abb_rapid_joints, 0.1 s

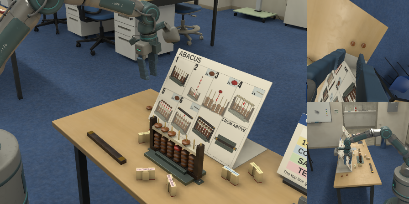R joints -3 39 72 3 61 72, 716 45 163, 14 5 -99, 93 34 15, 34. Torso joints 47. Base. Camera 54 -1127 709, 44 78 -45, 87 -49 1
MoveAbsJ [-2.9,38.6,71.9,2.5,61.1,71.9], vmax, fine, tool0;
g_MoveTo 34.4;
Set_torso [46.5];
Set_base [0.0,0.0,0.0];

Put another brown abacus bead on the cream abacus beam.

MoveAbsJ [-3.4,41.6,74.9,3.0,54.9,72.0], vmax, fine, tool0;
Set_base [0.1,-0.2,0.0];
